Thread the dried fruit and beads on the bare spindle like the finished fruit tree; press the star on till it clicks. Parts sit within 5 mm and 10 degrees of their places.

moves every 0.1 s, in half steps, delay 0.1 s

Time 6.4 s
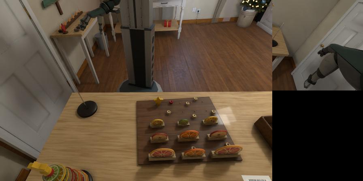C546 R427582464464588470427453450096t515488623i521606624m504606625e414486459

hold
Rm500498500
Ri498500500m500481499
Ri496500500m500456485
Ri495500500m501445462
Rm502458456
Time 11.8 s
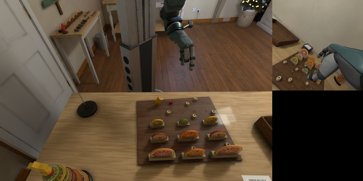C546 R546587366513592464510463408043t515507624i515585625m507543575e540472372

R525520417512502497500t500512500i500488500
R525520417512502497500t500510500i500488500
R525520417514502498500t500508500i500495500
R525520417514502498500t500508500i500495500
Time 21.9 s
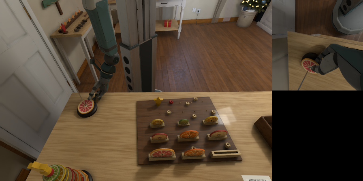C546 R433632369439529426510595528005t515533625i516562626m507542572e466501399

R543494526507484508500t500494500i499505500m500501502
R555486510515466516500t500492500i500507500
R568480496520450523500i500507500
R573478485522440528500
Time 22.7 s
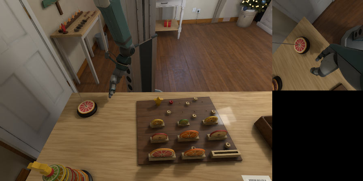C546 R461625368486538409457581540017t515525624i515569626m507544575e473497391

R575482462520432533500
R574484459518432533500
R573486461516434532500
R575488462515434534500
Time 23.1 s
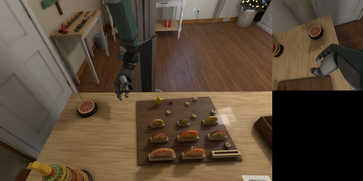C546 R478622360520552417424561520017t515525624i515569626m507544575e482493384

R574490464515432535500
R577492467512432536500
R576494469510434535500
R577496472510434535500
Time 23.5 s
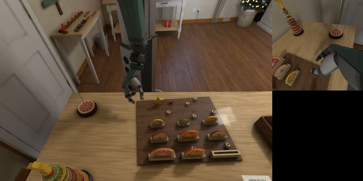C546 R494620354540568439409538482017t515525624i515569626m507544575e492489378

R577498476507434536500
R577502481505434537500
R578508483505434537500
R578516488503436537500
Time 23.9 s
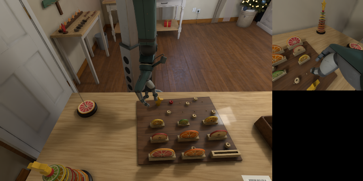C546 R510621350542583465421515440017t515525624i515569626m507544575e504488374

R574524492502442534500
R557530495500456524500
R539530496500472515500
R521520498
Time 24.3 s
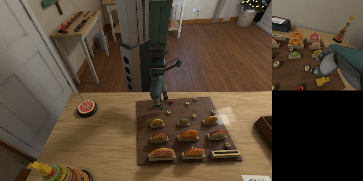C546 R523627349533592481448501415017t515525624i515569626m507544575e516491373

hold
R503500499
hold
R500500500500500500500
hold
R503510499
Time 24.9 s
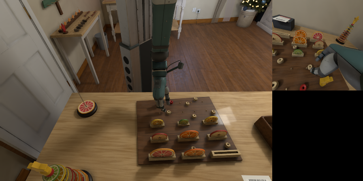C546 R525629349533593482450500413017t515525624i515569626m507544575e519494373

R510526493500498500500
R515536491500496500500
R514536493500496500500
R509526495t500506500i500494500
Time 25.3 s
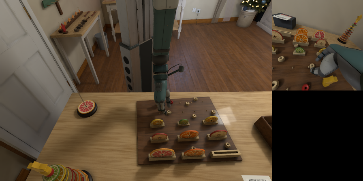C546 R527633348533593482452500412017t515525624i515569626m507544575e520498375

hold
R500502500t500506500i500494500
Rt500505500i500494500
Rt500505500i500494500
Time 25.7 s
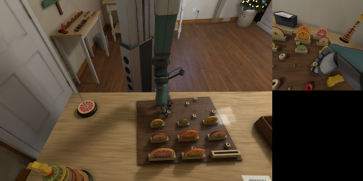C546 R528637347533593483453500412009t515530625i515564626m507544575e521501376

Rt500502499i500497499
Rt500505498i501494498m500500497
hold
Rt500507498i501493498m500500497
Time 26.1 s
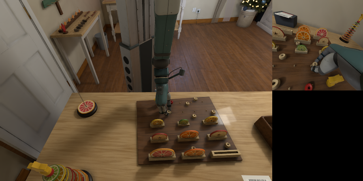C546 R528637347533593483453500412007t515531625i515562626m507544574e521501376

Rm500500497
R500494500
R500484500m500500497
R496470500
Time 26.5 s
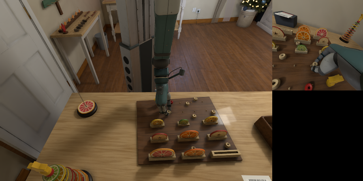C546 R528636347533593483453500412006t515531624i515561626m507544570e521501376

R488458501500502500500m500500497
R470446504500508500500
R445434505500516500500
R422430508500520500500
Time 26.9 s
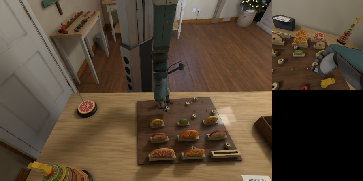C546 R525628348532593482450500413006t515531624i515561626m507544567e518492373

R409434511500524500500
R404440513500526500500
R399444513500526500500
R397446514500526500500
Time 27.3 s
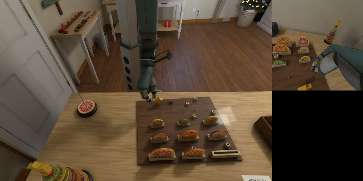C546 R506613349529593476436500423006t515531624i515561626m507544567e504478373

R397448514500526500500
R396450516500526500500
R394450515500526500500
R393452517502524501500
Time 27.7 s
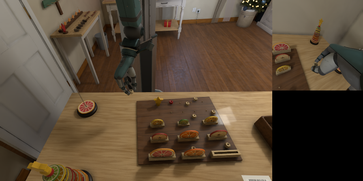C546 R484601352524593471422500438006t515531624i515561626m507544567e488466379

R393454517502524501500
R395454518500524500500
R392456519500524500500
R392458519499522502500
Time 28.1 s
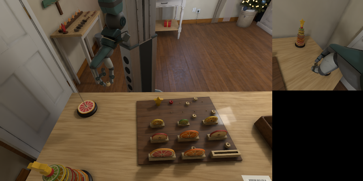C546 R461591355518593467412501453006t515531624i515561626m507544567e475455388

R392460519499520502500
R395464518502518501500
R402472517500516500500
R421486514500514500500
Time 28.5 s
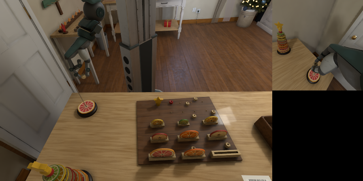C546 R438582358512593465405500467006t515531624i515561626m507544567e466447398

R447502511500510500500
R470510508
hold
hold
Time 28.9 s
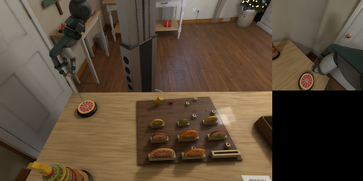C546 R426582360510593464403501475006t515531624i515561626m507544567e462448402

R499500502
hold
R500504500
R500514500
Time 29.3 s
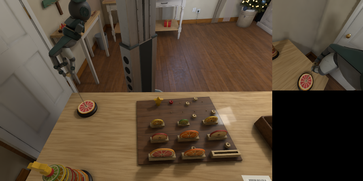C546 R425582360510593464403500475006t515531624i515561626m507544567e461448402

R501518498
R501518498
R502522501
R501528503
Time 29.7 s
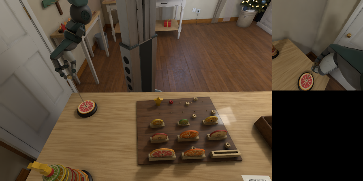C546 R425585360510593464403500475006t515531624i515561626m507544567e461451401

R500544500
R500566500
R498580499
R499584502
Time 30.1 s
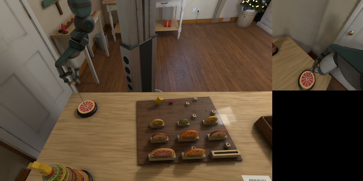C546 R425595360510593464403501475006t515531624i515561626m507544567e460461400

R499584502
R499584502
R499584502
R499584502
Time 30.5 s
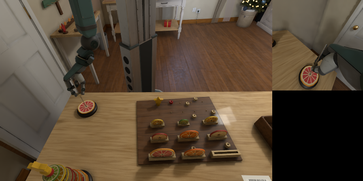C546 R425614360510593464403501475006t515531624i515561626m507544567e459480400

R501576503
R501558503
R499536502t500503499i500497499
R499516502t501500500i500499500
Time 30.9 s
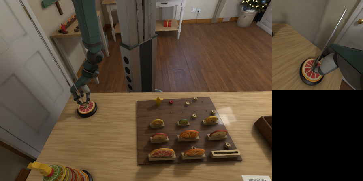C546 R425630360510593464403501475006t515532624i515561626m507544567e462496402

Rt500498500i500502500
R499500502t500496500i500504500
Rt500493500i500508500m500500502
Rm500499503
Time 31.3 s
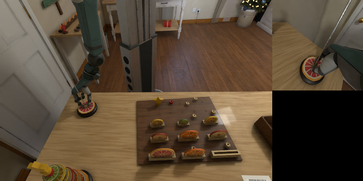C546 R425632360510593464403500475010t515529624i515563626m507544567e462499403

Rt500497500i500504500m500499504
Rm500499504
hold
Rm499500502
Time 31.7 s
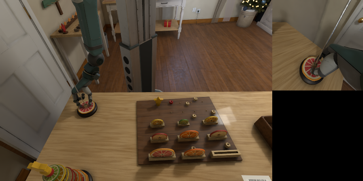C546 R425632360510593464403500475017t515524624i515570626m507543571e462499403

Rm499501502
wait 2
R498480508500502500500m500500501
R497460516
R497450521500504500500
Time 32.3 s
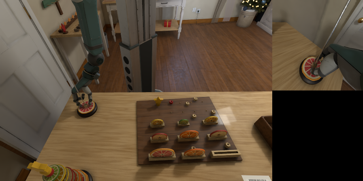C546 R425631361509593464403500475018t515524624i515570626m506543574e461497403

R504450526502502501500i500499500
R519454531504498502500t500504499i500495499m500500499
R539460531507492503500t500503500i500496500m500501500
R560468514510482502500t500503500i500496499
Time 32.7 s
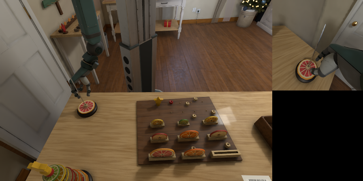C546 R426620367508593465403500476016t515525624i516569626m506543574e458485402

R577476491512474503500i500499500m500500501
R589482464513464506500t500502499i500496499m500500499
R597484441512456508500t500499500i499501500m500500501
R599486429512454508500t500499500
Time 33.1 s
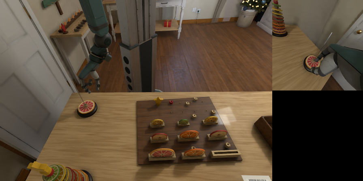C546 R442614366510596475409499458012t515528624i516565625m506544574e463477396

R594486420510456507500t500499501m500500501
R592488415507458508500
R589490411507458508500
R588490409507458508500
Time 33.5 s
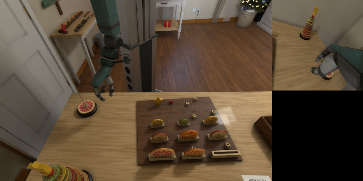C546 R462611351511598486428498431013t515527624i515566625m506544574e477473384

R588490409505460509500
R588490409505462509500
R586490410505464509500
R585492411505464509500
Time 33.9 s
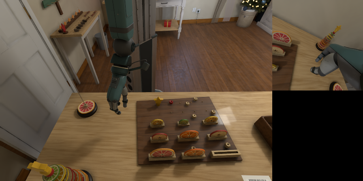C546 R480610332507600494453498412013t515527625i515566625m506544574e492471376

R587494412505464509500
R588494413502466510500
R588496415502466510500
R584502422502468510500
